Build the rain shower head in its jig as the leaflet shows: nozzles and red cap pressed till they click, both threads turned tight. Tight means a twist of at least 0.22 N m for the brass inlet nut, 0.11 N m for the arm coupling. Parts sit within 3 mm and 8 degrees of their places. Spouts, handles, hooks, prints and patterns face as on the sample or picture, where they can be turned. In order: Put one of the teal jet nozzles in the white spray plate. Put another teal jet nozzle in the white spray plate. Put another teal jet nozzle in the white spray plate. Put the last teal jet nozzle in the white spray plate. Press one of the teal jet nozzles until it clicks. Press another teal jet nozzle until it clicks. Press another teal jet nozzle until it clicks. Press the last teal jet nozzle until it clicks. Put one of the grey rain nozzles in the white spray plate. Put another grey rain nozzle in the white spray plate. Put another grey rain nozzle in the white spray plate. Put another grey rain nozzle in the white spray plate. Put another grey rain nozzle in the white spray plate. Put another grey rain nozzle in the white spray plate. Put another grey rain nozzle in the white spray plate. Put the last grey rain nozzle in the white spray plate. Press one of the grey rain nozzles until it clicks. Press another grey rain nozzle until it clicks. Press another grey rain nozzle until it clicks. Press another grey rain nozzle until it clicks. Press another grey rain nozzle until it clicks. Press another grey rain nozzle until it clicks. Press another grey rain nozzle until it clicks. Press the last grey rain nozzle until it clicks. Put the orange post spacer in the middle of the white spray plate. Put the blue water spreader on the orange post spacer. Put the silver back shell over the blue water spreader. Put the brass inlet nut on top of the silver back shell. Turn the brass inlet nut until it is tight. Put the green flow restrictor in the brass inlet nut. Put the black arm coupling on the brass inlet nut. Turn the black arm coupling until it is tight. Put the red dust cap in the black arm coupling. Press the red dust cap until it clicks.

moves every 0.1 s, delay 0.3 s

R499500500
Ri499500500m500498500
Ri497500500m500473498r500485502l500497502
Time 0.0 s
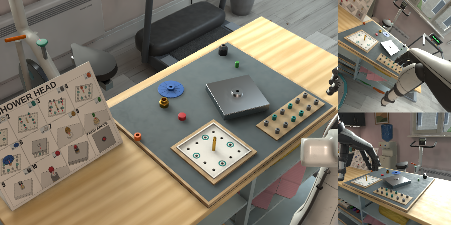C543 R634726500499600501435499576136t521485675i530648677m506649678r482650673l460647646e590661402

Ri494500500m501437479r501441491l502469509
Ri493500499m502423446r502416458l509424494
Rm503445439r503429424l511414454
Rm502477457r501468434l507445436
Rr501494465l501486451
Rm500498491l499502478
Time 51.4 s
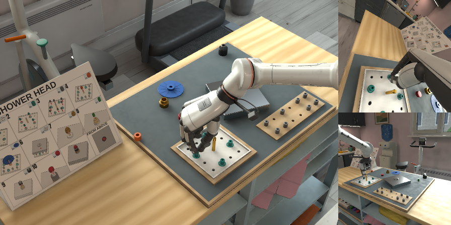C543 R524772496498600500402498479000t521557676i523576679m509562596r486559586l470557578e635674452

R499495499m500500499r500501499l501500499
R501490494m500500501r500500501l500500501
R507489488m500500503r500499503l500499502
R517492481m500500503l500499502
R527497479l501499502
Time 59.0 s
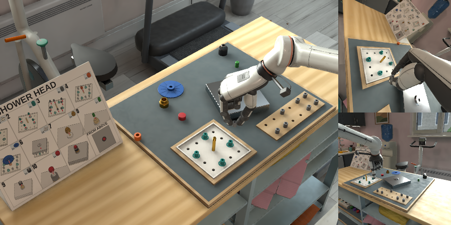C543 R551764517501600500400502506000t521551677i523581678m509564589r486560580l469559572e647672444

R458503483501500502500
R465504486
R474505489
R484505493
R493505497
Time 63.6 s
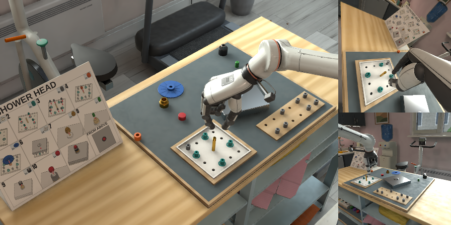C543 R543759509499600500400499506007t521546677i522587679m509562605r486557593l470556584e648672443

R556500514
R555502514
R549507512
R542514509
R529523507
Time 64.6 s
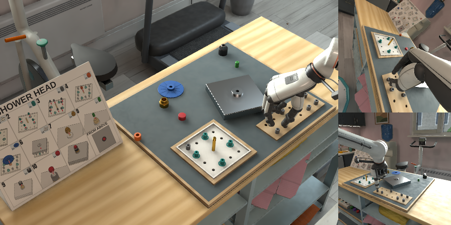C543 R590769521499600500400499506007t521546677i522587679m509562605r486557594l470556585e652673430

R500504499
R500501500500500500500
hold
hold
hold
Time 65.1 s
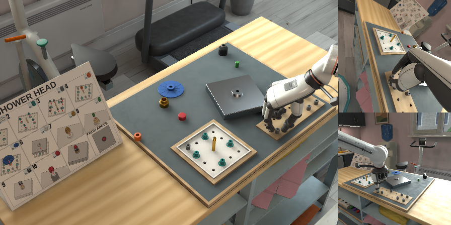C543 R590774521500600500400500506007t521546677i522587679m509562605r486557594l470556585e651673432

hold
hold
R499500500
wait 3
R501500500t500506500i500493500
R501501500
Rt500506500i501492500
Rt501502499i501496499
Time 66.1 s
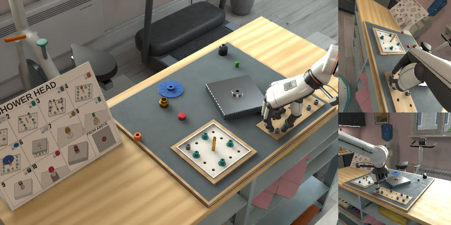C543 R590774521500600500400500506007t521546677i522587679m509562605r486557594l470556585e651673433

Rt501506498i502492497m500500498r500500498l500500498
Rt501510497i502489496m500499495r500500496l501500496
Rt501512496i502488496r500500496l501501496
Rt501512496m500500495r500500496l501501496
Rm500500495r500500496l501501496
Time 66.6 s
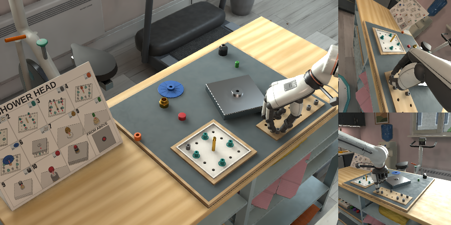C543 R590775522500600500400500506000t521550677i523581679m509562604r486557593l469556584e651673433

Rr500500496
Rm500500496r500501496l500501497
R500497499m500500496r500501496l500501497
R501486500
R500476500t502511497m500500496r499501496l500501497
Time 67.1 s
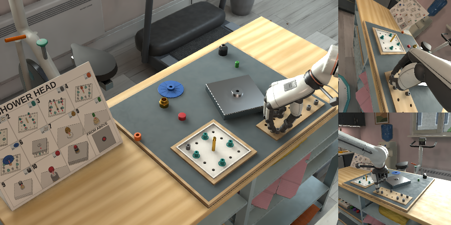C543 R590775522500600500400500506000t521551676i523581679m509561597r486557586l470557578e651673433

R493479499500499500500
R484488497m500501497r499502497l500501498
R474493495499498500500
R465494493500497500500m500502498r500502499
R457495493500496500500
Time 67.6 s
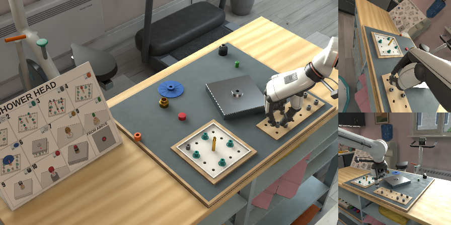C543 R588767521500600500400500505000t521551676i523581679m509562591r486558581l469559573e652673430

R453496492500496501500
R452497491500496501500
R450498491500496502500
R451499491500496502500
R451500491500496502500
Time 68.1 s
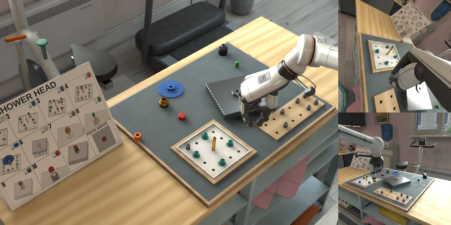C543 R566764517502600500400502499000t521551676i523581679m509564589r486560580l469559573e651673437

R451501491501497502500
R453503492501497502500
R457503492500497502500
R464504493500497502500
R475504495500498502500
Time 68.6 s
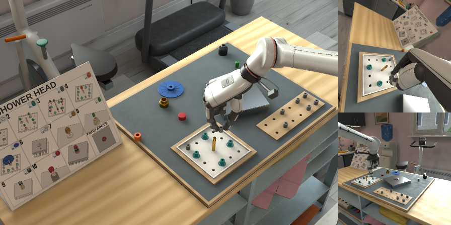C543 R540764512502600500400502492000t521551676i523581679m509564589r486560580l469559573e643673448

R484505497500499502500
R492506499
R498507500
R501506500
R502504500
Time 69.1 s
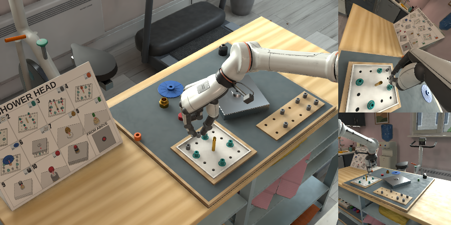C543 R524767509501600500401501487000t521551676i523581679m509564589r486560580l469559573e633675455

R502502500
hold
R501499500t503511497i501488496r500501499
hold
R501500500
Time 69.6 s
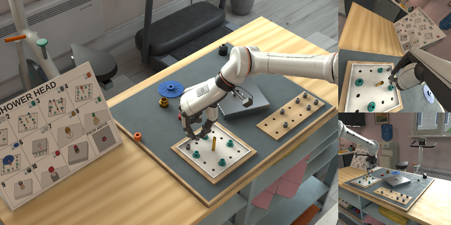C543 R524770509500600500401500488000t521551676i523581679m509564589r486560580l469559573e632675456

R500505501
R499509501
R499509501
R501507500
R501506500
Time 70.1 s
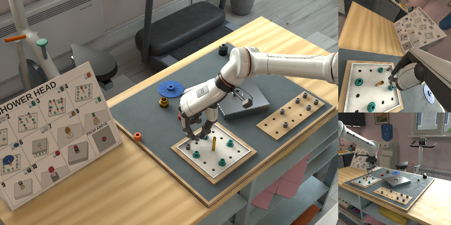C543 R524771509500600500401500488001t522551676i523581679m509564589r486561579l469559572e632675456

R501505500
hold
hold
Rt501506498i501494498
R501501500500499500500t500499500i500499500
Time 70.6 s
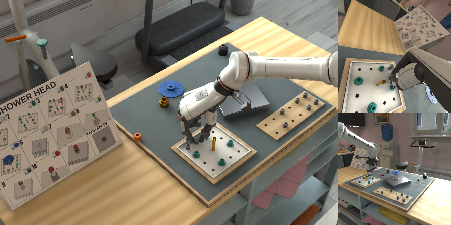C543 R524775509500600500401500488001t522550677i523580678m509564589r486561579l469559572e631675457

Ri500501500
Rt500499500i500502500
R501500499t500498500i500503500
Rt500498500i499503500
Rt500496500i499504500
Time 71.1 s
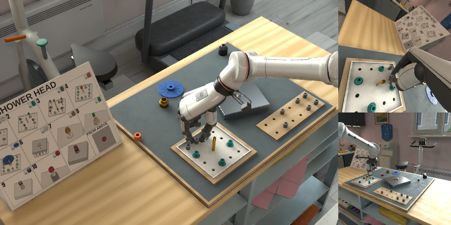C543 R523775509500600500401500487003t522548677i523581679m509564589r486561579l469559572e630675457

R501497500t500498500m500500501r500500501l500500501
R501490500t500501500i500503500m500498504r500498503l500499502
R503483501t500502500m500499506r500499505l500499505
R509483502500501500500m499499511r500496506l500499504
R516488503t499500500m499499509r500498509l501498507
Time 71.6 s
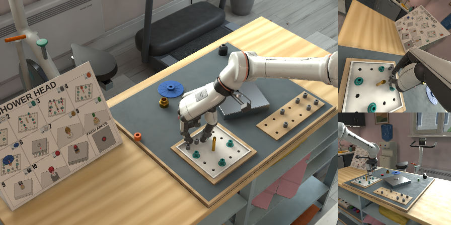C543 R523774509500600500401500487009t522545677i522586678m510564589r486561580l469559573e630675457

R526491506500502500500m499501506l501498506
R535493508500503500500m500500503r500500506l500500504
R543494510500503500500m500500503l500500502
R548497511500503499500m500500503r500500502l501500502
R549498512500503499500m500500503
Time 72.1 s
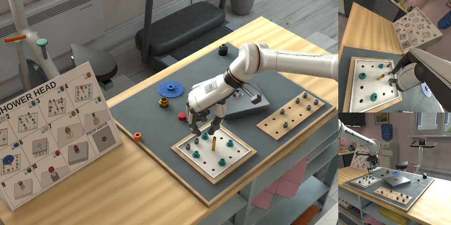C543 R532768511500600500401500489007t521546677i522587679m509562601r486557591l469556582e636674454

R549499512500503499500l501499501
R548500512500503499500l500499501
R548500511499503498500
R549500512499503498500
R548500512500503498500
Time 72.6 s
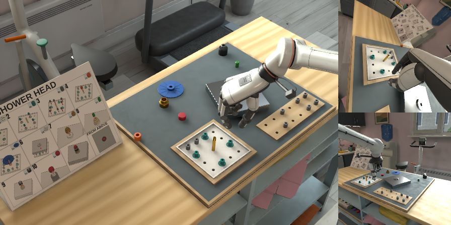C543 R557766518499600500400499496007t521546677i522587679m509562605r486557594l470556584e647672445

R548501512500503498500
R547502511500503498500
R542503510499503498500
R536504509499502498500
R527506507500502499500
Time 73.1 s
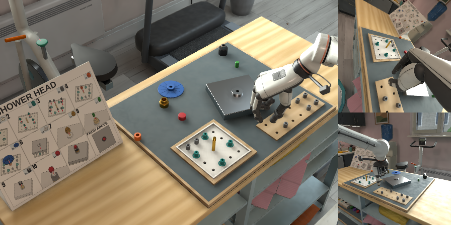C543 R583767525499600501400499502007t521546677i522587679m509562606r486557594l469555585e650673437

R517508504
R509510502500500498500
R503512501
R500511500
R500508499
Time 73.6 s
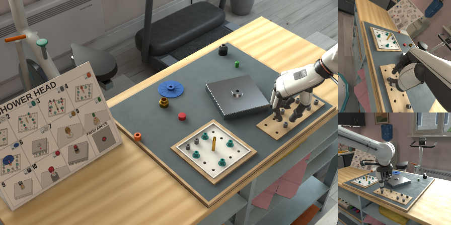C543 R598770528499600500400499505007t521546677i522587679m509562606r486557594l469555585e649673436

R500504500
hold
hold
hold
Rt500505500i500494500
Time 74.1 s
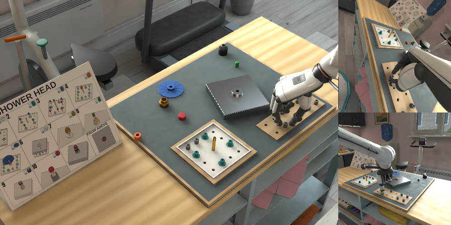C543 R598774529500600500400500505007t521546677i522587679m509562606r486557594l469555585e649672438

R501500499
Rt500505500i500493500
Rt500501500i500497500
Rt500504498i501494498m500500499r500500499l501500499
R500501500t501509497i502491496m500500495r500500496l501501497
Rt501512497i502489496l501501496
Rt501511497m500500495r500500496l501501496
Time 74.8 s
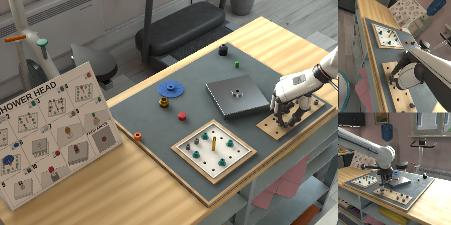C543 R598774528500600500400500505001t521550677i522582679m509562606r486557594l469555585e649672438

Rm500500496r500500496l501501496
Rm500500496r500500496
Rm500500496r499501496l500501497
R500497500m500500496r499501496l500501497
R500486500m500500496r500501496l500501497
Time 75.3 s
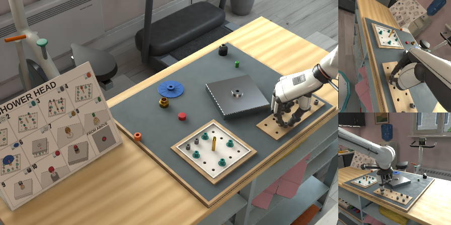C543 R598775528500600500400500505000t521551676i523581678m509562599r486557588l470557580e649672438

R499475499m500500496r500501496l500501497
R493478499m500500496l500501497
R484487499
R471493498t502510497m500501497r499502498
R461494496
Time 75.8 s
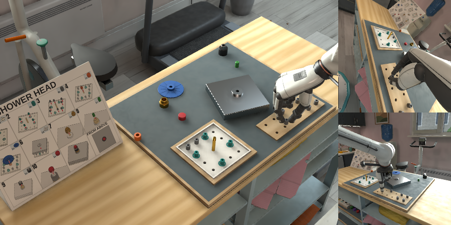C543 R598769528500600500400500505000t521551676i523581678m509563593r486558582l470558575e649673436

R454495495
R449495495
R447498494
R446499494
R447501494
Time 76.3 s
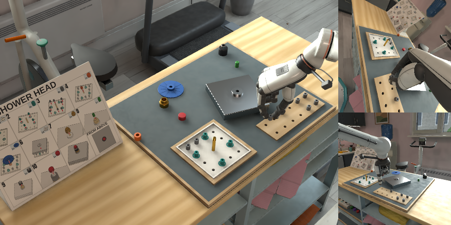C543 R581764527501600500400501505000t522551676i523581678m509564589r486560580l469559573e650672438

R447502495
R453503495
R462504496
R473504497
R482505498
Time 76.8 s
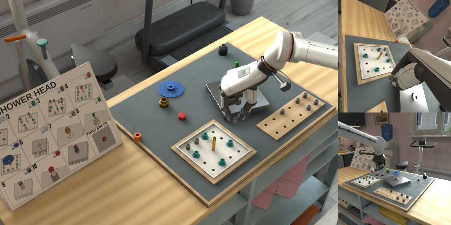C543 R552764523502600499400502505000t522551676i523581678m509564589r486560580l469559573e644673448

R491506499
R498508499
R501507500
R501504500
R501502500
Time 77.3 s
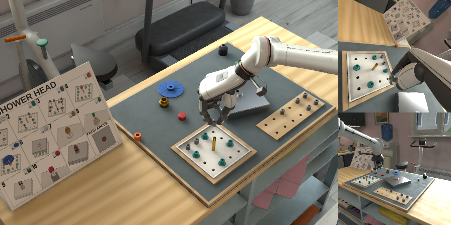C543 R538767521501600500400501505000t522551676i523581678m509564589r486560580l469559573e638674453

hold
hold
hold
R500505501
R500510501
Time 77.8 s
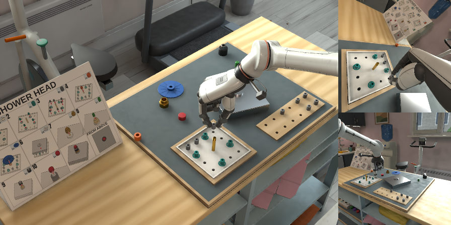C543 R538770521500600500400500505000t522551676i523581678m509564589r486560580l469559573e638674453

R500511501
R501507500
R501505500
R501505500
hold
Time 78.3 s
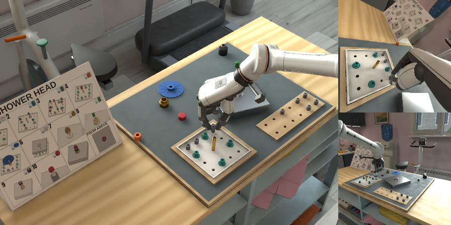C543 R538774522500600500400500505000t522551676i523581678m509564589r486560580l469559573e637674455

hold
Rt501508498i501492498r500501500
R501501499t500503499i500497499
Rt500499500i500501500r500500499
Rt500499500i500501500r500499500
Rt500498500i500502500
R500500500t500498500i499502500
Rt500496500i499503500
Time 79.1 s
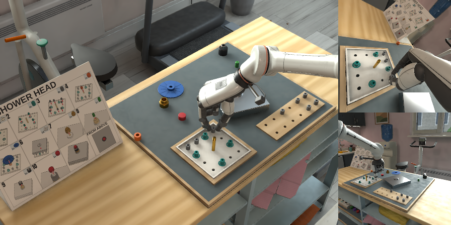C543 R538775522500600500400500505002t522550676i523582678m509564589r486560580l469559573e637674455

R501497500i500503500
R501490500
R502483500t500497500i500501500
R508483502t499500500i500501500m500498504r500499503l500499502
R515488505t500501500m500499506r500499505l500499505
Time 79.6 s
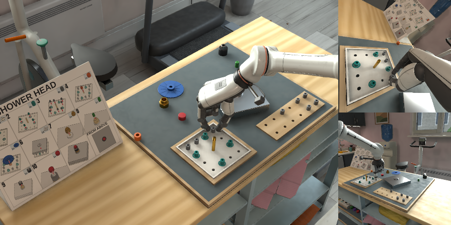C543 R538775522500600500400500505006t522547676i522585678m509564589r486559580l469559572e637674455

R525492509m500497507r500499505l501496506
R534494511t500501500i499500500m500500509r500499509l501498507
R541494514m500500506l500500504
R544496515m500500504r500500506l500501504
R545499516m499500503r500500503
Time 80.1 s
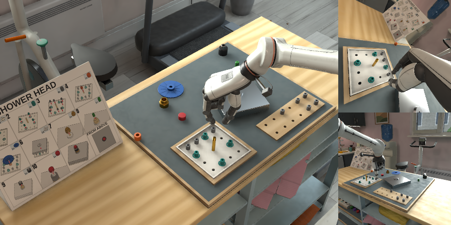C543 R544768524500600500400500505007t522546676i523587678m509562595r486558585l469557577e640673452

R547500516m499500503r500500502l501499503
R547500516m500500503
R545499516m500501503
R545501516
R544502515
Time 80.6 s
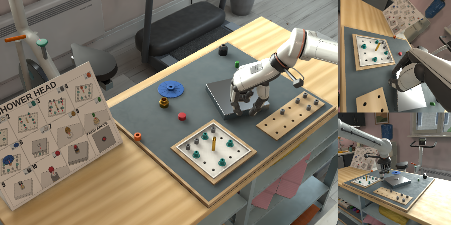C543 R567767533499600500400499505007t522546676i522587678m509561603r486557593l469556583e645673448

R540503514
R533504512
R525506509
R517507506
R508510502
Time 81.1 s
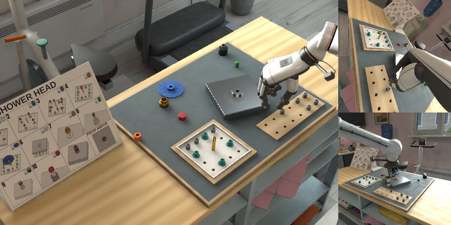C543 R590767541499600500400499505007t522546676i522587678m509562605r486557593l470556584e647673449

R502513500
R500511500
R500507500
R501504499
hold
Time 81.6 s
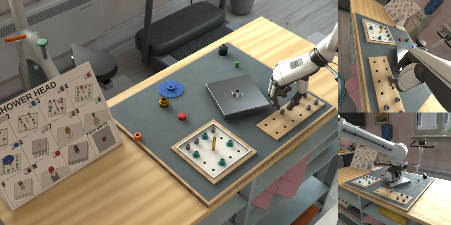C543 R598772544500600500400500505007t522546676i522587678m509562605r486557593l470556584e647673452

hold
R500499500
Rt500502500i501496500
R500500500t500504500i501494500
R499501499t500504500i501494500
Rt500504500i501494500
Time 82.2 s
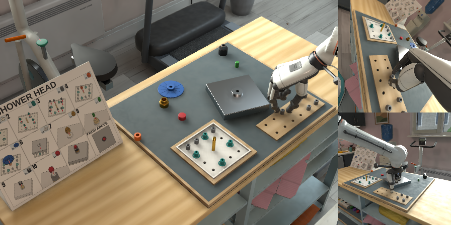C543 R598774544500600500400500505007t522546676i522587678m509562605r486557593l470556584e647673453

Rt500501500i500497499
Rt500505498i500493497m500500497r500500498l501500498
Rt501510497i501490496m500499495r500500496l501501496
Rr500500496
Rt501511497i502490497m500500495r500500496l501501496
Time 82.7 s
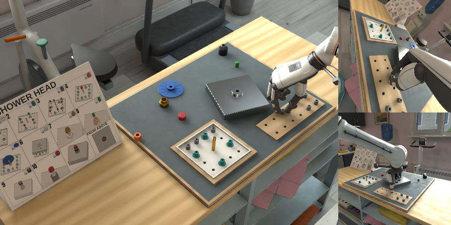C543 R597774544500600500400500505002t522549677i523581679m509562605r486557593l470556584e646673453

Rm500500495r500500496l501501497
Rr500500496l501501497
Rm500500496r500501496l500501497
R501498500m500500496r500501496l500500497
R501486500m500500496r499501496l500501497
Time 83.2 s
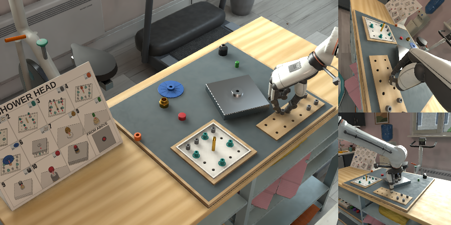C543 R597775544500600500400500505000t522550676i523580678m509562598r486557588l470557579e646673453

R499475499m500500496r499501496l500501497
R493478495500501500500
R485487491500502500500m500501497r500502498l500501498
R475492486500502500500
R465493481500503500500
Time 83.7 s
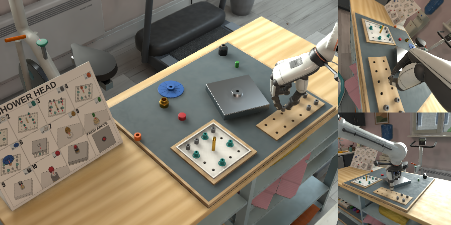C543 R597769544500600500400500505000t522550676i523580678m509562592r486558582l470559574e647673451

R458494477500504500500m500501499r499502499
R454496475500504501500
R453497475500504501500
R451499474500504501500
R451500473501505502500
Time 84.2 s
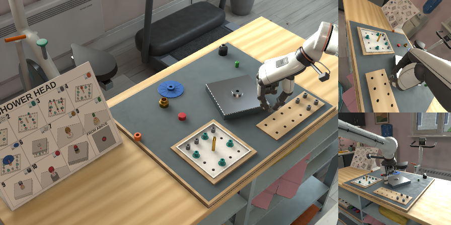C543 R582764536501600500401501510001t522550676i523580678m509563589r486560580l469560572e648672444

R453502474501505502500
R458503476501504502500
R465504481500503502500
R476504486500502502500
R484505491
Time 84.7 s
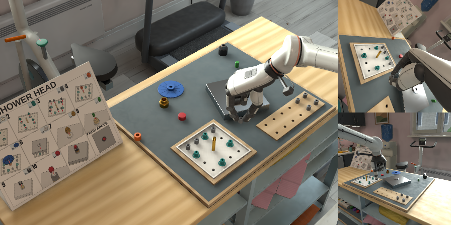C543 R557764522501600500402501519001t522550676i523580678m509564589r485561579l469560572e649672441

R492507495500501501500
R498508499
R501507500
R501504500
R501502500
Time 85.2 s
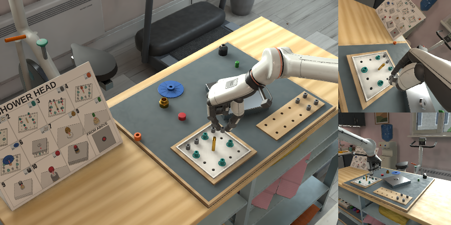C543 R544767514501600500402501522001t522550676i523580678m509564589r485561579l469560572e647672443

hold
hold
hold
R501503500
R501508501
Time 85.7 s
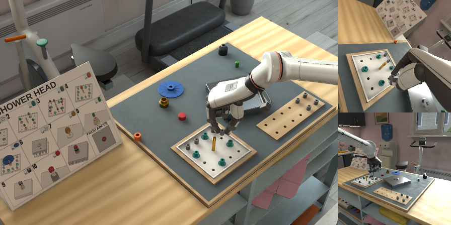C543 R544770515500600500403500522001t522550676i523580678m509564589r485561579l469560572e647672444

R501509501
R500507500
R500505500
R501505500
hold
hold
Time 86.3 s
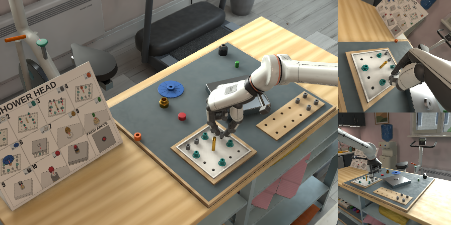C543 R544773515500600500403500522001t522550676i523580678m509564589r485561579l469560572e646672445

hold
Rt501508498i501493498
Rt500503499i500497499
Rt500499500i500501500
R500499500t500498500i500501500
Rt500498500i500502500
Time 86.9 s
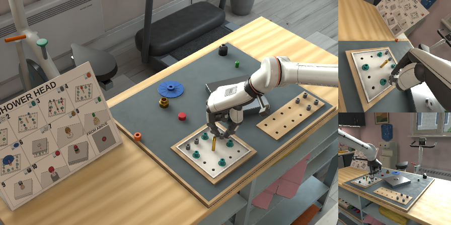C543 R544775515500600500403500522001t522550676i523581678m509564589r485561579l469560572e646672445

R501499499t500498500i500502500
Rt500498500i499503500
R501497500i499504500m500500503r500499502l500499502
R501490500t500501500m500496506r501495505l501496504
R502483501t500501500m500499507r500499507l500498506
